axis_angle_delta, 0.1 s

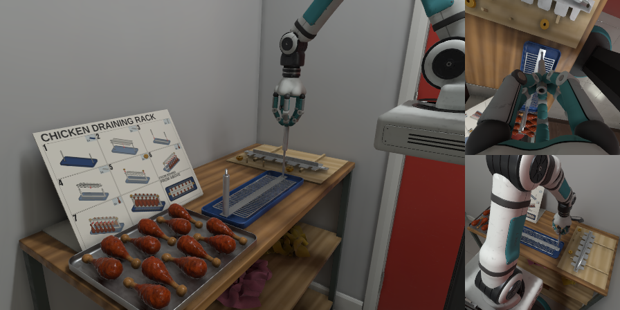R 509 -38 1003, 1 0 -100, -81 59 -1, 12, tips 0 -15 147, 12 -5 147, 7 11 146, -8 11 147, -14 -5 146. Base. Camera -10 964 1234, 57 -76 -30, -80 -60 2

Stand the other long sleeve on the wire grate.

position: 0.1 0.0 -0.5; rotation: 0.30 0.95 -0.03 0.1; gripper: 0.1; thumb: 0.0 1.0 -0.5; index: -1.4 0.5 -0.8; middle: -0.7 -1.0 -0.7; ring: 0.9 -1.4 -0.9; little: 1.3 0.4 -0.7
base: 0.0 0.0 0.0
